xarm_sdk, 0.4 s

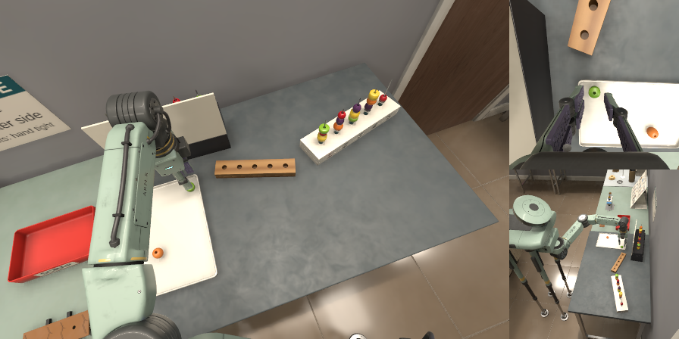R 735 246 927, -1 -1 -100, -100 2 1, 34. Base. Camera 382 125 1486, 48 -8 -88, -34 -94 -10
arm.set_servo_cartesian([735.0, 245.6, 926.6, 179.7, -0.3, -91.1])
arm.set_gripper_position(240)
base.move(0.0, 0.0, 0.0)

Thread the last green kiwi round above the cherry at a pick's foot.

arm.set_servo_cartesian([734.7, 255.9, 921.6, 179.8, 0.1, -91.0])
base.move(-0.1, 0.1, 0.0)
